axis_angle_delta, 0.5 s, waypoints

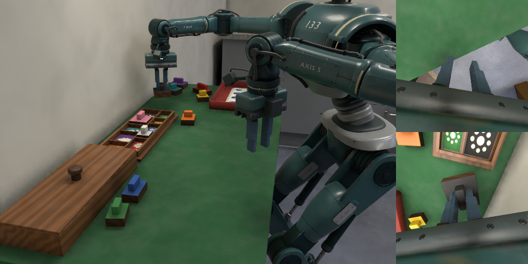R 531 -279 100, 0 1 -100, 100 8 1, 15. L 329 329 140, 0 -1 -100, -87 -50 1, 31. Base. Camera 547 1057 490, -10 -91 -40, -99 11 0

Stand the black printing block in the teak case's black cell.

right position: 4.2 6.6 -0.6; rotation: -0.01 0.00 -1.00 22.4; gripper: 0.0
left position: 0.0 0.0 0.0
base: 0.0 0.0 0.0
